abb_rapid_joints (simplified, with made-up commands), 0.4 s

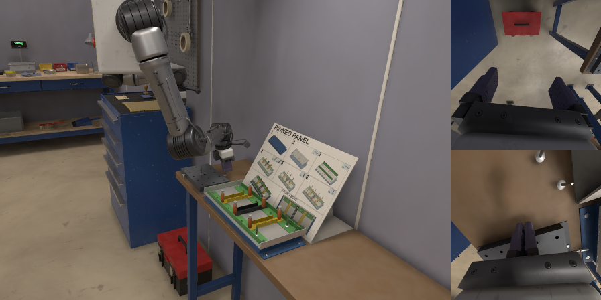R joints 16 10 -57 85 9 -79 55, 388 -14 50, 20 1 -98, 1 -100 0, 3. L joints -27 45 7 126 43 -94 20, 265 411 210, 0 0 -100, 0 -100 0, 94. Torso joints 632. Base. Camera -41 -1246 625, 30 89 -35, 95 -31 3
T_ROB_R: MoveAbsJ [15.8,9.6,-57.4,84.6,9.4,-78.7,55.1], v10, fine, tool0;
T_ROB_R: g_MoveTo 2.7;
T_ROB_L: MoveAbsJ [-26.5,44.9,7.3,125.8,43.3,-94.4,19.9], v10, fine, tool0;
T_ROB_L: g_MoveTo 94.0;
Set_torso [631.8];
Set_base [0.0,0.0,0.0];

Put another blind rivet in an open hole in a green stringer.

T_ROB_R: MoveAbsJ [15.4,14.0,-55.1,96.7,11.5,-87.2,54.5], v150, fine, tool0;
T_ROB_R: g_MoveTo 0.0;
Set_base [0.0,-0.2,0.0];
